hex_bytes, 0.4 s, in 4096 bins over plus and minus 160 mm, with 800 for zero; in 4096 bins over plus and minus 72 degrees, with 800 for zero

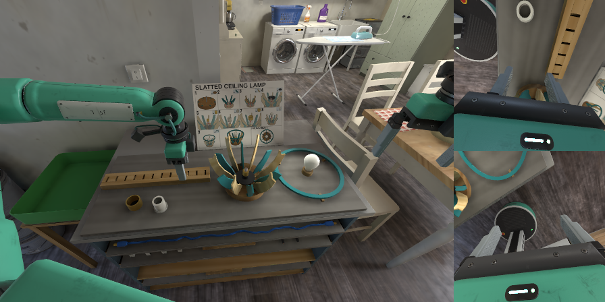R 379 266 279, 0 100 0, 97 0 -24, 110. L -133 423 387, 0 100 -1, -6 1 100, 60. Base. Head 14 42. Camera 603, 0 67 74, 100 0 0

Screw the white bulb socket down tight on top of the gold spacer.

7FF7F17FC800800800000C2B727BDB7FE7F453374F800800800800800
